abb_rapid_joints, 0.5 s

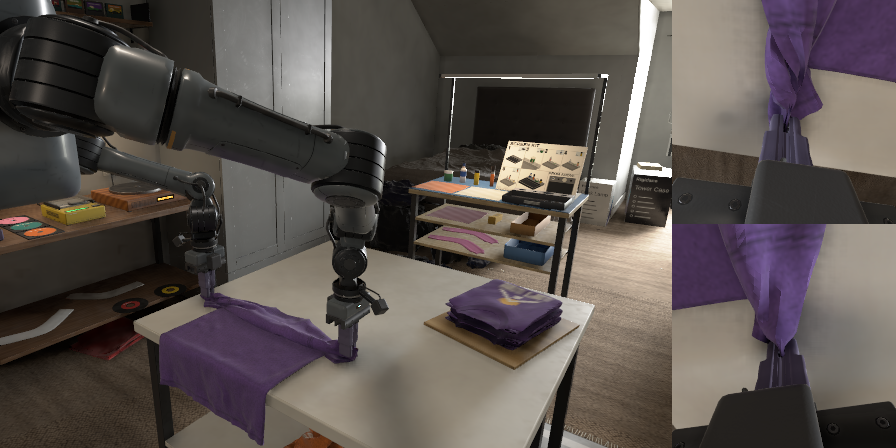R joints 69 32 -104 67 -60 -7 35, 523 -264 31, 0 0 -100, 100 0 0, 4. L joints 59 26 -84 63 -69 -21 32, 523 203 31, 0 0 -100, -100 0 0, 3. Torso joints 535. Base. Camera -211 -773 577, 77 57 -29, 60 -80 1
T_ROB_R: MoveAbsJ [69.1,32.0,-104.4,66.8,-59.9,-6.6,35.3], vmax, fine, tool0;
T_ROB_R: g_MoveTo 3.7;
T_ROB_L: MoveAbsJ [58.9,26.2,-83.7,62.8,-69.5,-20.6,31.5], vmax, fine, tool0;
T_ROB_L: g_MoveTo 3.2;
Set_torso [535.5];
Set_base [0.0,0.0,0.0];

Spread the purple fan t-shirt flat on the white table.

T_ROB_R: MoveAbsJ [68.4,31.7,-104.5,66.2,-59.2,-6.8,35.0], vmax, fine, tool0;
T_ROB_R: g_MoveTo 0.0;
T_ROB_L: MoveAbsJ [58.2,26.2,-83.9,62.5,-68.5,-20.9,31.1], vmax, fine, tool0;
T_ROB_L: g_MoveTo 0.0;
Set_base [-0.1,0.0,0.0];
